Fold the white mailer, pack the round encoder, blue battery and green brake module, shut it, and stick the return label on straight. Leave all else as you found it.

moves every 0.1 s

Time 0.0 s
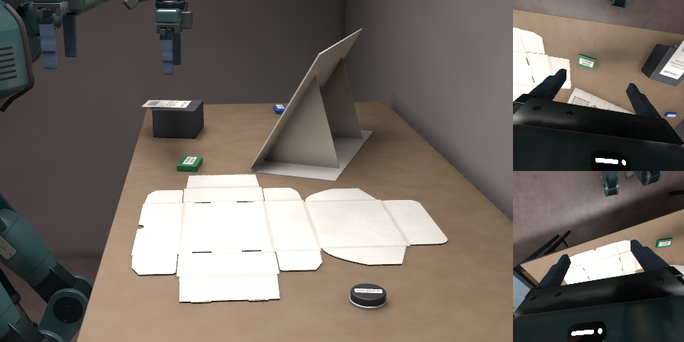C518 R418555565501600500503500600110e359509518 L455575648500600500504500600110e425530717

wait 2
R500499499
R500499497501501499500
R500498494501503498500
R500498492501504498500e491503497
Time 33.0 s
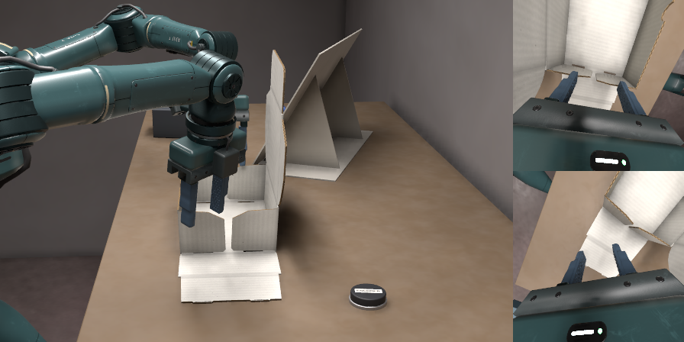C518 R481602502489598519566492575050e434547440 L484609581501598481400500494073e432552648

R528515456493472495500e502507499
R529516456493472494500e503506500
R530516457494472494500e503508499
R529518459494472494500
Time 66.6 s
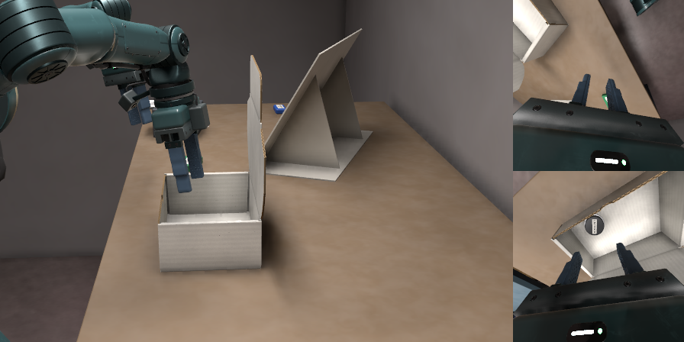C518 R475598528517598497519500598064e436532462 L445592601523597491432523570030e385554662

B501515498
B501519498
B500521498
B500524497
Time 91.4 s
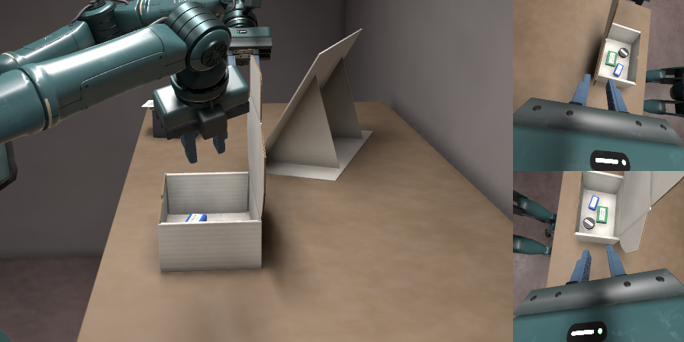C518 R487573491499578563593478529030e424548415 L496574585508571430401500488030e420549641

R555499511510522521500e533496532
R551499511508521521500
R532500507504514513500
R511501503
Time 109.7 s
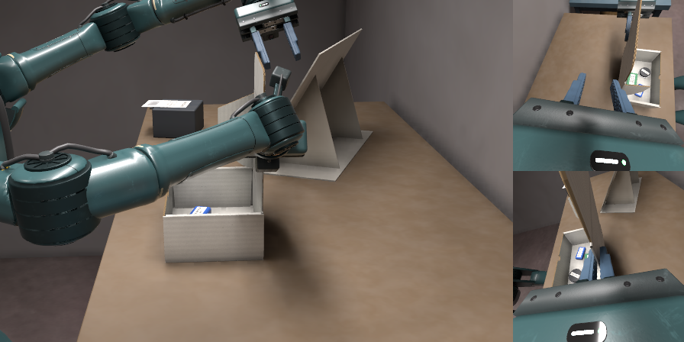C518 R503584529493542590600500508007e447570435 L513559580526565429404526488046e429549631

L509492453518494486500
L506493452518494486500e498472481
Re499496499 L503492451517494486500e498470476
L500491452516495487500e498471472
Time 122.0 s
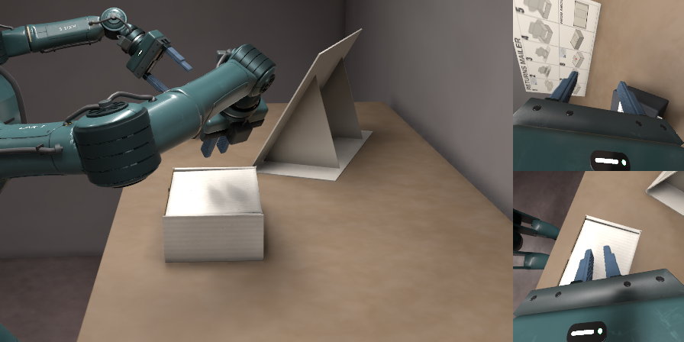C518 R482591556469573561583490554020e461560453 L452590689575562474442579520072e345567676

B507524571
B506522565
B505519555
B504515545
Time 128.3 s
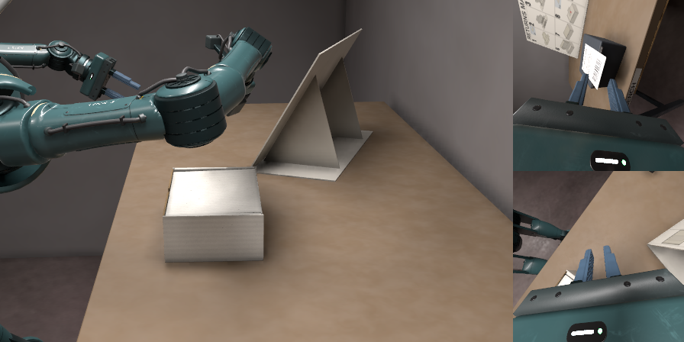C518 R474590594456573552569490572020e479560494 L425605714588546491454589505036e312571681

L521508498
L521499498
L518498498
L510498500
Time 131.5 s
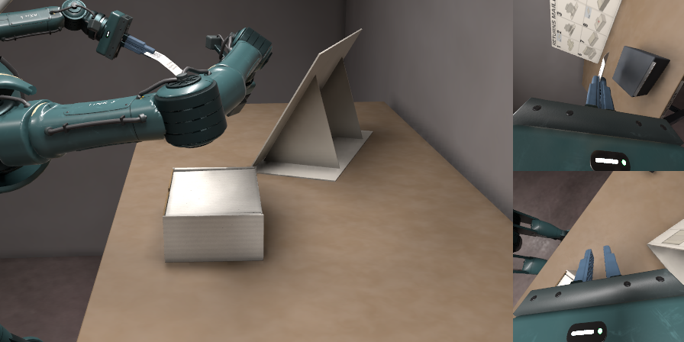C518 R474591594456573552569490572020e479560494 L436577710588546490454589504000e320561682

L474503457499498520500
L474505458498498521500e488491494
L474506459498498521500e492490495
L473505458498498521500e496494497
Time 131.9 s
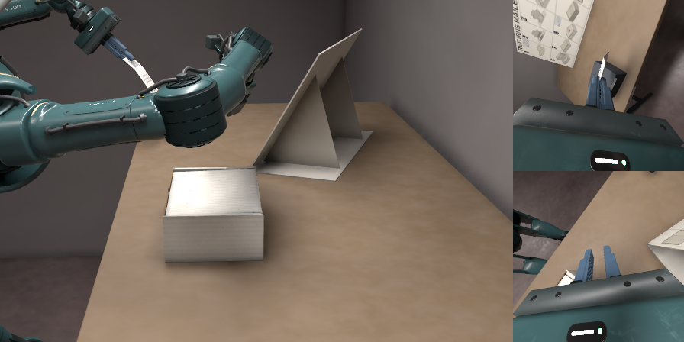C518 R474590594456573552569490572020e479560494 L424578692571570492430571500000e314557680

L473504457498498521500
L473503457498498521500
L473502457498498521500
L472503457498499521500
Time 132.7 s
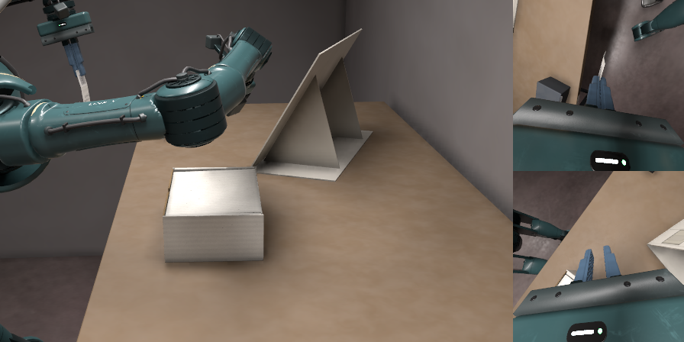C518 R474590594456573552569490572020e479560494 L402580659524597492403524493000e317547678

L499501498
hold
L500499499500500501500 B500500499
B499500492
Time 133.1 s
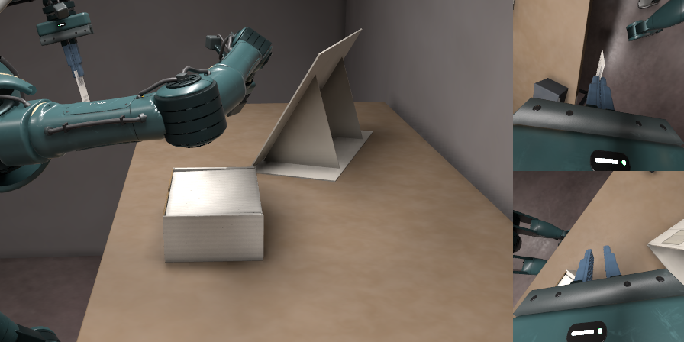C518 R474591594456573552569490572020e479560494 L402580658523597491403522493000e318547678

B499500480
B498501466
B498501453
B497501442
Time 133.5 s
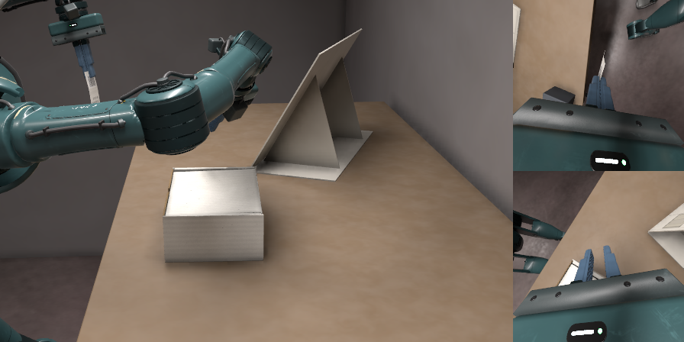C518 R477591583462573556575490565020e472560483 L411580654522597489402522502000e329547681

B497501433
L500500500 B496502428
B496502427
B496502428
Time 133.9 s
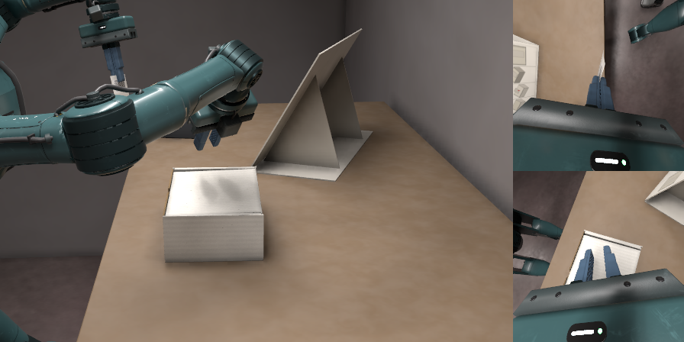C518 R479591561473573562586490550020e452560461 L427580643519597485404522520000e355547685

B497501432
B497501439
B497501448
L500500500 B498501461
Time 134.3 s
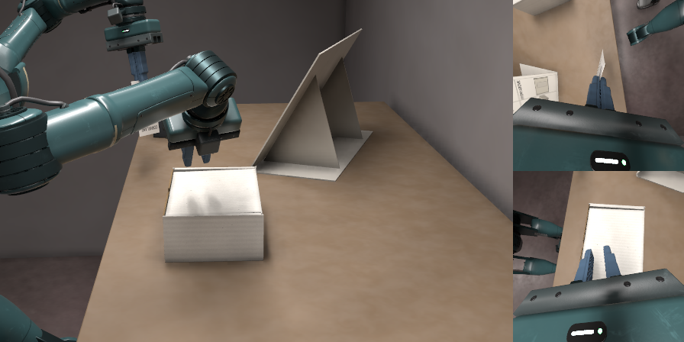C518 R476591538485573567594490532020e432560446 L442580628516597481410522538000e378547684

B499501474
B500500488
hold
hold
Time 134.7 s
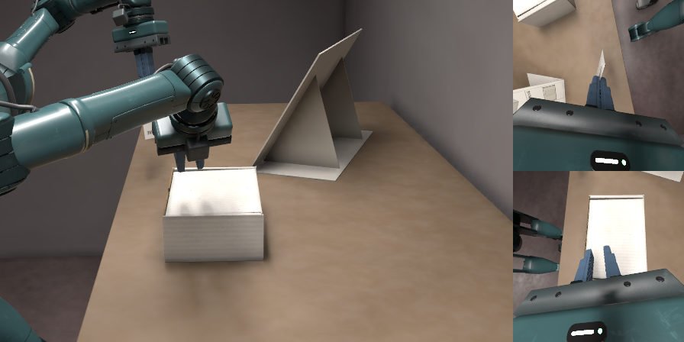C518 R474590530490573567596490526020e426560442 L446580623515597480413522544000e384547683

hold
hold
R509500500500486489480 L508500478499496494500
R519500501500473478500 L515499457499491487500
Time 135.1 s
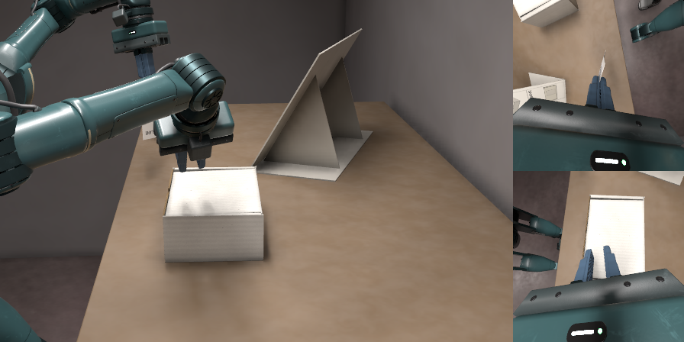C518 R475590530490574567595488529020e428561444 L446580622516597480413523543000e385545682

R523501500499468475500 L518499449499489485500e517472481
R522500500499468474500 L518499448498489484500e519468476
R522500501499468474500 L518498449498489484500e521466470
R523500501499467474500 L518498449498490484500e523464463
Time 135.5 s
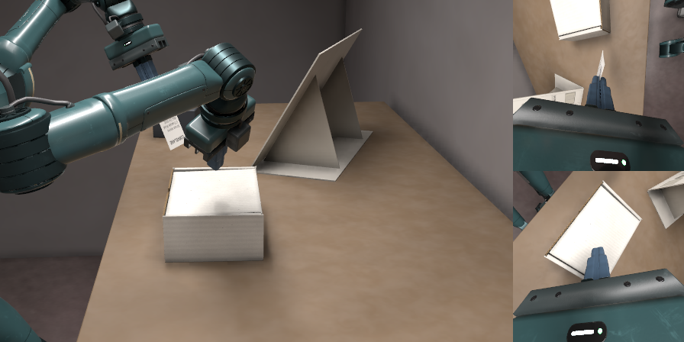C518 R484590531489579561561457567000e435561452 L454580600540590483415543529000e394532672

R524500501500467474500 L518498449498490484500e523463455
R524500501500468474500 L518497448498489484500e523464447
R523500500500468474500 L517497448498489484500e521467439
R522500500499469476500 L518496449498490484500e519472434
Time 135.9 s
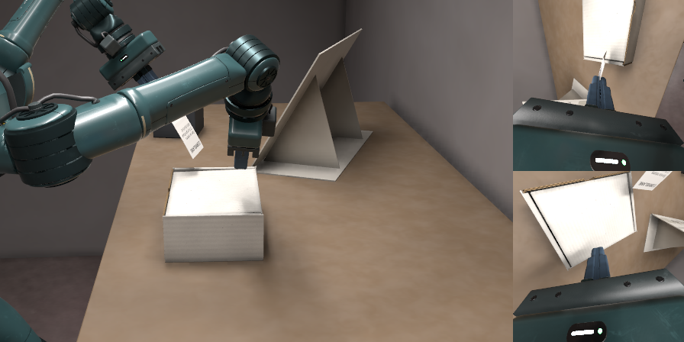C518 R496591531493584554496445584000e440562460 L462579575564577490425564514000e404516649

R514500501499481484500 L518496449498490484500e517478430
L517496449498489484500e514485427
R500500499500499499500 L516496450498489484500e510492427
L515496453498491485500e507498431
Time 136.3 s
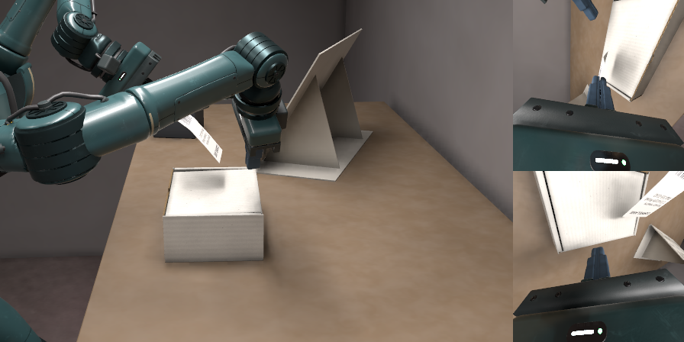C518 R500591531496585553474448581000e442562462 L469578556578562499438578503000e410510618

L509498471499495490500e503501457
R500500501 L503499489499498496500
hold
hold
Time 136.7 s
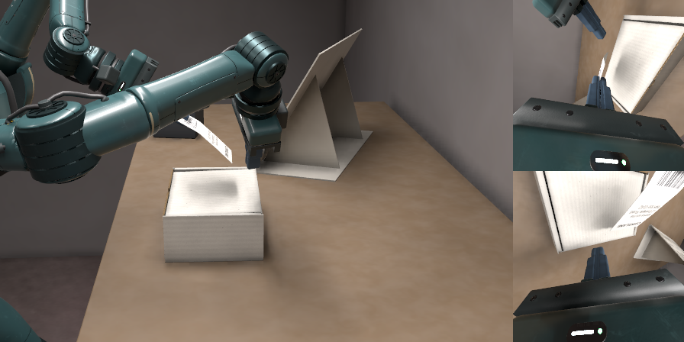C518 R500591531495585553474448581000e442562462 L472577546585553504447585497000e411510607

L503507499500500498500
L506514498501500495500
L507517498501501494500
L507516498500501495500
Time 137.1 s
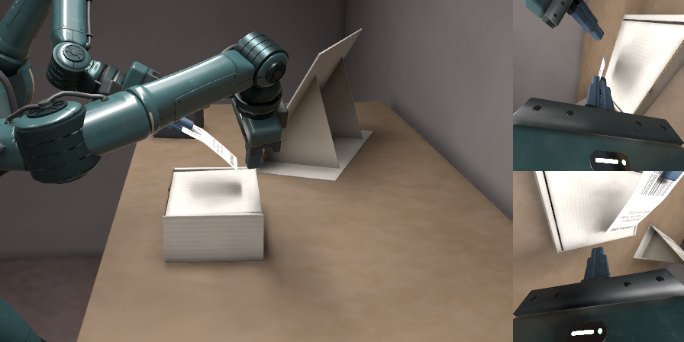C518 R500591531495585553474448581000e442562462 L473581545587549504451587498000e413512603

L507516498500500495500
L506516498500500495500
L504515499500500497500
L501514500
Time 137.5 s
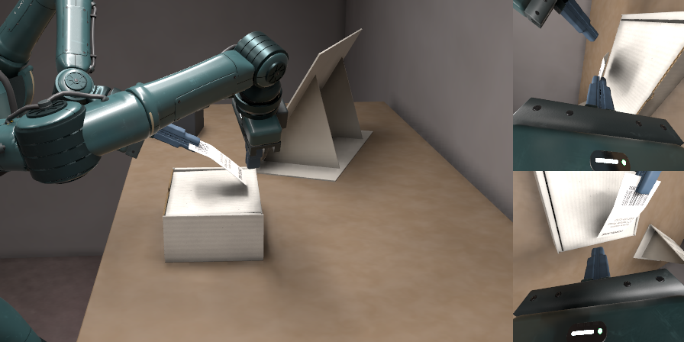C518 R500590531495585553474448581000e442562462 L476588544590543503457590498000e416515598

L500512500
L499511500e508508497
L497511500e512511500
R500501502 L495512500e510510499
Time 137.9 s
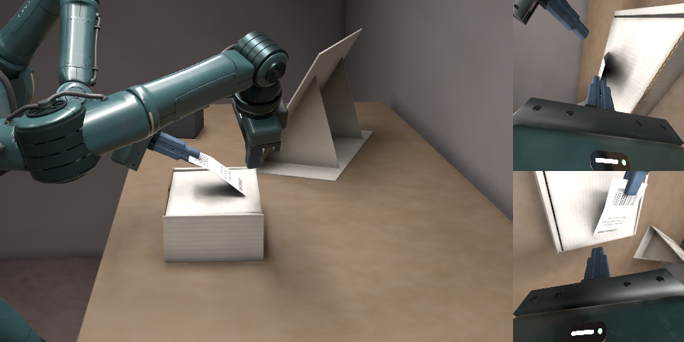C518 R500590531495585553474448581000e442562462 L476594544590542504458591498000e419518597

R497503515 L494514500e507509495
R495506528500501500500 L493515499e510512496
R494510534 L494515500e514515499
R494514532 L496514500e512514498
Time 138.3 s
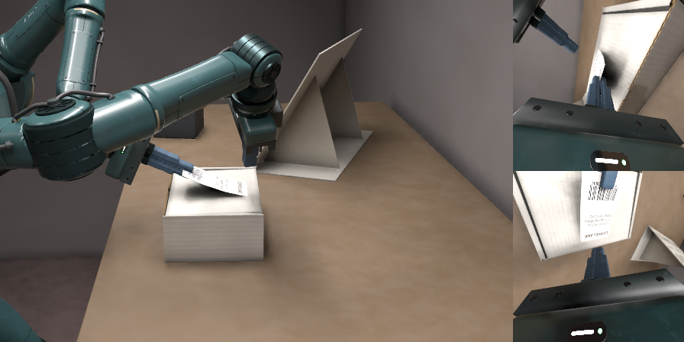C518 R498592539496585553475448582000e444562466 L473600544590543503457590498000e424523596

R495521525 L497511500501500500500e509511498
R496527518 L498509500e508510500
R498526509 Le505507500
R499521503 L500501500500500500510
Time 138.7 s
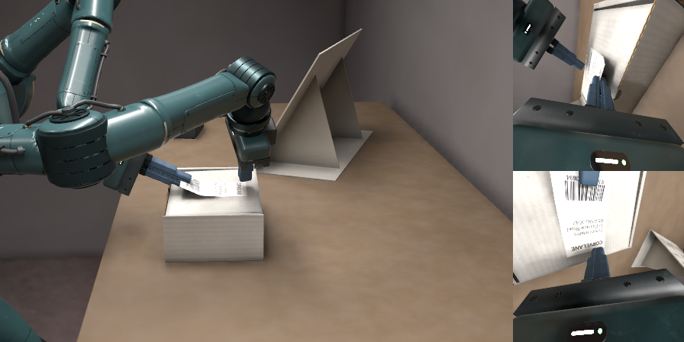C518 R496603549496585553475448582000e445567469 L472604544590543504457591499000e427527595

R499511500 L499498500500500500509
R499505499500501500500 L497497500500500500512
L495495500500500503500
L492494500499500506500
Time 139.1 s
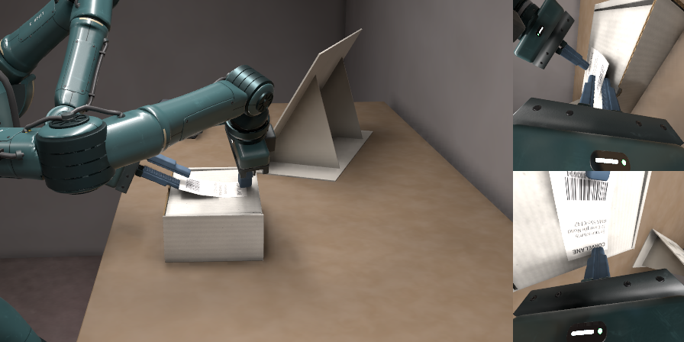C518 R496605549497584553475448581000e445568468 L470603544590544504456590499014e427526596

L488494500499499512500
L485495499499500515500
L490497499499500510500
L497500499500500504500
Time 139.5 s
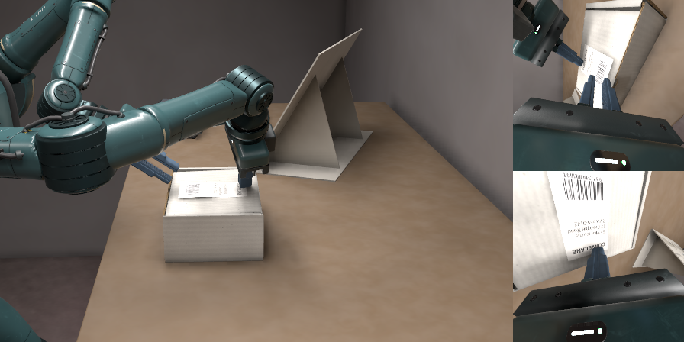C518 R496605549497584553475448581000e445568468 L465601544581558503442581497014e426524603

hold
hold
L486502509499500509500
L474506516499500516500
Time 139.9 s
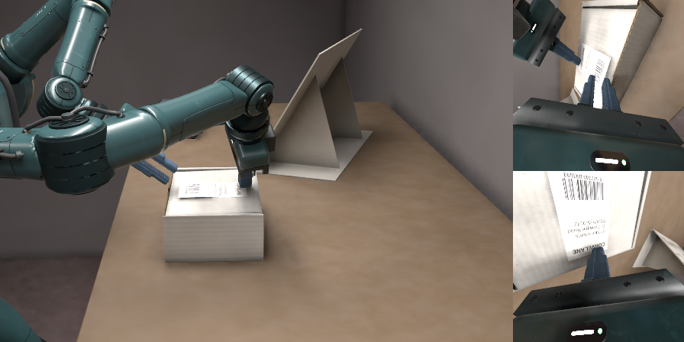C518 R496605549497584554475447581000e445568468 L463601545578563503437578497014e426524606

L480518512500500514500
L492530504500500508500
L500534500500500502500e509514488
R498503499 L503530500500500497500e507512483
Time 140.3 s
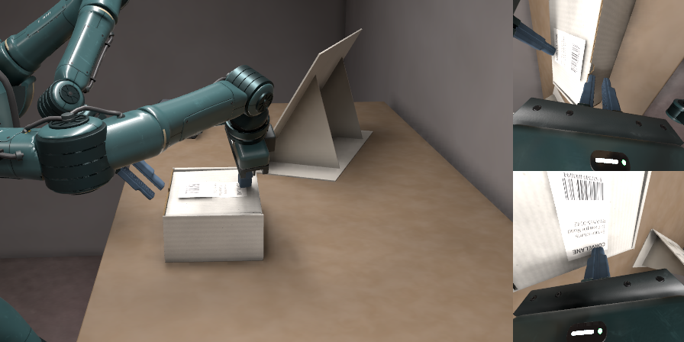C518 R496605549497584553475448581000e445568468 L458612548569572503428569497014e430528608

R490503499 L505519500
R481504499 L505508500
R475505499
R475504499
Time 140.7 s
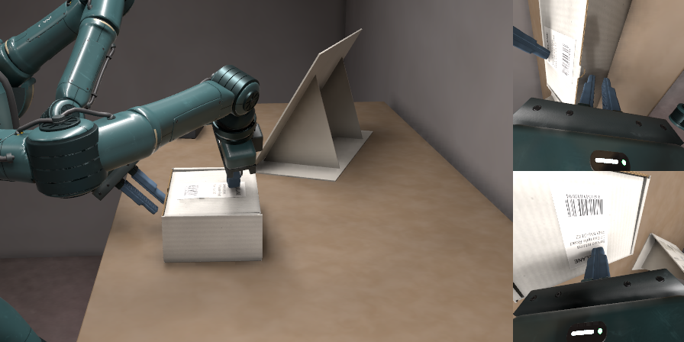C518 R490605549498585553475448582000e443568464 L459616548571570503430571497014e431530605

R475504499e493498487
R475504499e493496488
R475504499
R475504499
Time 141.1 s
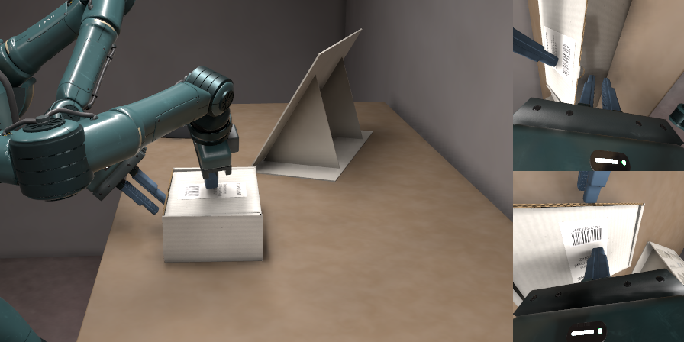C518 R482605549498585553475448582000e440566458 L459617548571571503430571497014e431530604

R475504499
R476502499
R483495499
R493489499
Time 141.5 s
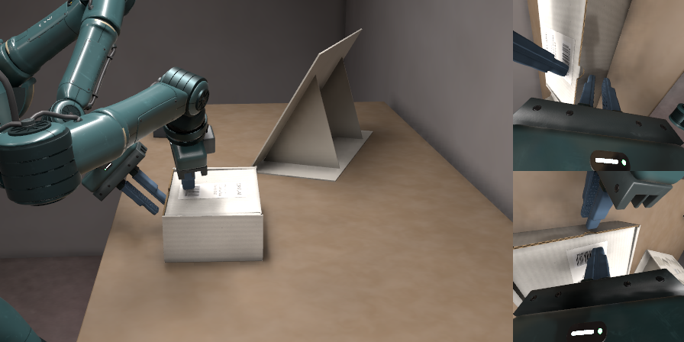C518 R471605548497585553475448582000e437566454 L459617548571571503429571497014e431531605

R498490500
hold
hold
hold
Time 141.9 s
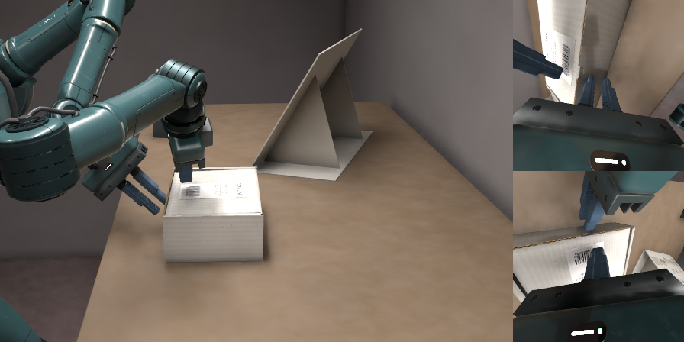C518 R471602548496585553475448582000e437565454 L459617548571571503429571497014e431531605

R501484485 L497483504
R502469469500500500540 L495465509
R502469459500500500540 L496457513
R502476455500500500540e479493478 L502460517500500500540
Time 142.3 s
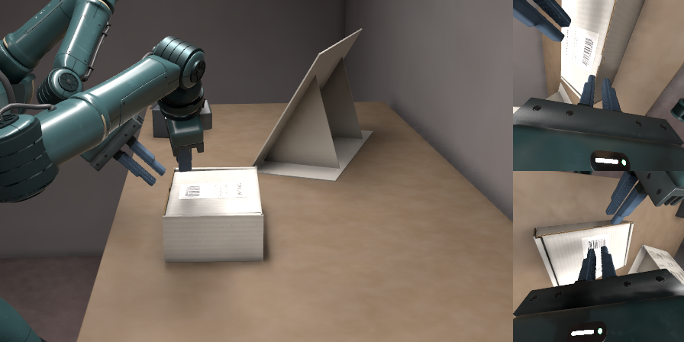C518 R471592537497585553475448582011e432563448 L458605551571571503430571497014e427524613

R503480452500500500540 L511465522500500500540
R502481455500500500540 L518471527500500500540e485491539
R501489472500500500540 L523477530500500500540
R500497491499499500532 L526482532500500500537
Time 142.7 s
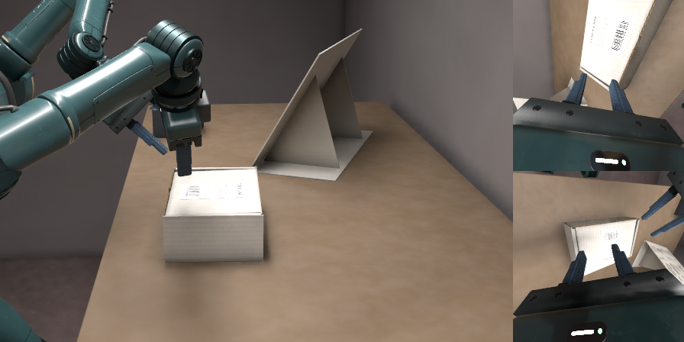C518 R472585519497584553475448581051e424562440 L467590564571571502429571497046e421520630

R500501500499499501500 L527484533
L525486530
L516491518
L506497506
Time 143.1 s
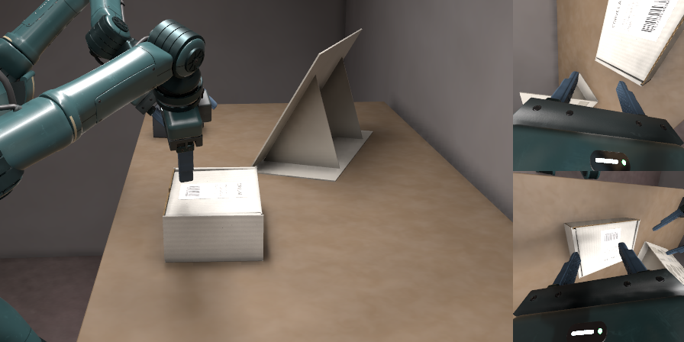C518 R472585520496585553475448582070e424562440 L475586574571571502429571497070e418523642

hold
hold
L499500500
hold
hold
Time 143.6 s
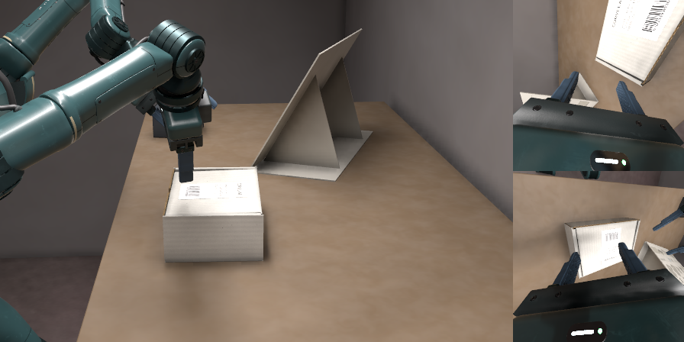C518 R472585520496585553475448582070e424562440 L475586574571571503430571497070e417523642

hold
hold
hold
hold
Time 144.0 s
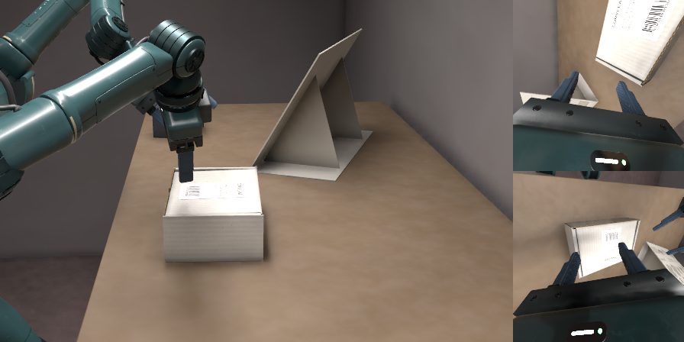C518 R472585520496585553475448582070e424562440 L475586574571570503430571497070e417523642

hold
hold
hold
hold
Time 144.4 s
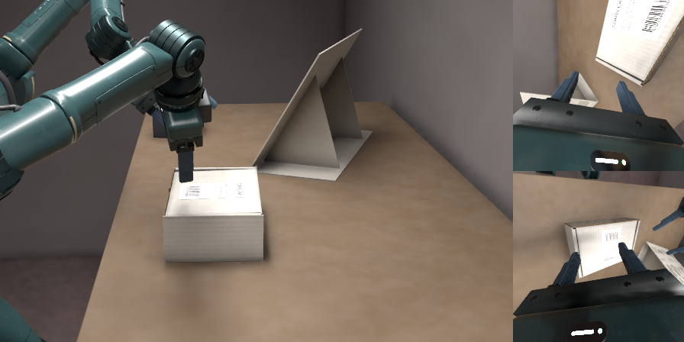C518 R472585520496585553475448582070e424562440 L475586574571570503430571497070e417523642

done
